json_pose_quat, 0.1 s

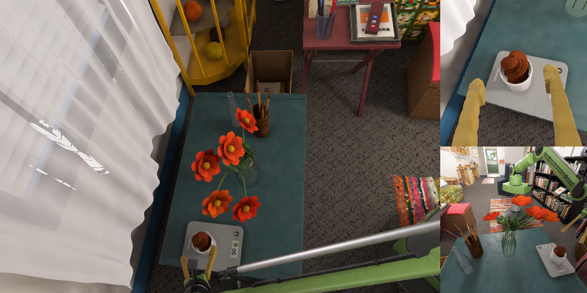R 672 786 208, 60 -23 -77, -34 -94 1, 83. Camera 433 669 1173, 45 -15 -88, -59 -79 -17
{"arm": {"position": [0.672, 0.786, 0.208], "rotation": [0.065, 0.927, -0.158, 0.334], "gripper": 0.083}}

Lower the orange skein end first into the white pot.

{"arm": {"position": [0.658, 0.791, 0.231], "rotation": [0.066, 0.927, -0.159, 0.334]}}
